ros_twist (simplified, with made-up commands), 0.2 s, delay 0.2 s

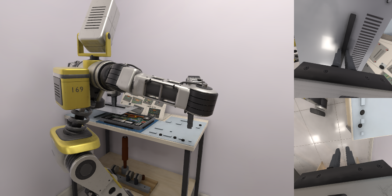R 388 -300 132, 0 0 -100, 88 47 0, 18. L 334 376 98, -1 0 -100, 91 41 0, 13. Base. Camera -273 -786 427, 61 76 -20, 78 -62 3

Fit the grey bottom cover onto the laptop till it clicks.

right_twist: {linear: {x: 0.000, y: 0.000, z: 0.000}, angular: {x: 0.00, y: 0.00, z: 0.00}}
right_gripper: {position: 0.018}
left_twist: {linear: {x: 0.081, y: -0.193, z: -0.004}, angular: {x: 0.00, y: 0.00, z: 0.00}}
left_gripper: {position: 0.007}
cmd_vel: {linear: {x: 0.000, y: 0.000}, angular: {z: 0.00}}
